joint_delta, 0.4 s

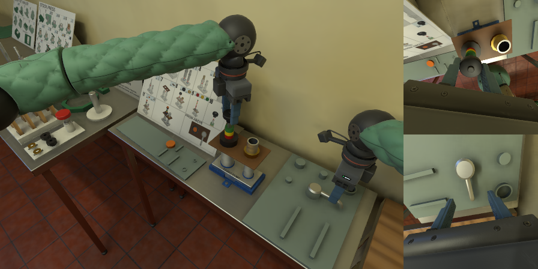R joints -51 112 35 93 103 -71 -44, 742 -647 78, 0 0 -100, 86 -50 0, 65. L joints 97 -11 -88 54 94 -94 5, 838 -346 226, 0 0 -100, -87 -49 0, 40. Torso joints 588. Base. Camera 310 -368 637, 72 14 -68, 16 -99 -3

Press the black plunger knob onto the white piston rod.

R500500500501499501501500 L513498506495507489497494 T501 B500500500
